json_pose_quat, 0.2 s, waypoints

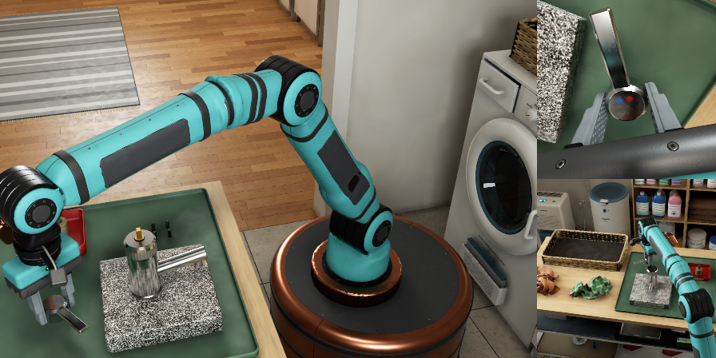R 909 167 934, 0 0 -100, 96 26 0, 43. Camera 1025 987 1712, -46 -69 -57, -83 55 1
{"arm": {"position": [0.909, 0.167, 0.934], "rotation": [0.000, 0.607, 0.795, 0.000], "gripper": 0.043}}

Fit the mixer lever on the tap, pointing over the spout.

{"arm": {"position": [0.901, 0.173, 0.994], "rotation": [0.000, 0.510, 0.860, -0.001], "gripper": 0.033}}
